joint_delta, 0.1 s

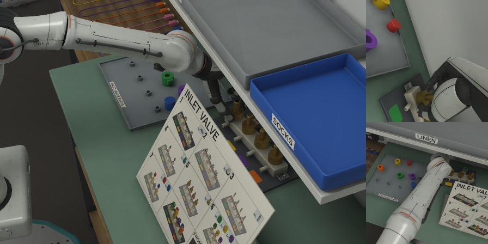R joints -1 22 90 9 29 -65, 786 25 64, 27 -31 -91, 79 62 3, 18, tips 21 37 177, 23 92 179, 8 62 105, -14 58 93, -30 56 84. Torso joints 320. Base. Camera 407 -1131 1130, 14 72 -68, 98 -22 -3

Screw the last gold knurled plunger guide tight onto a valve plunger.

R473501502302482765482t502517496i501486495m501500495r500500496l501500496 B500500500
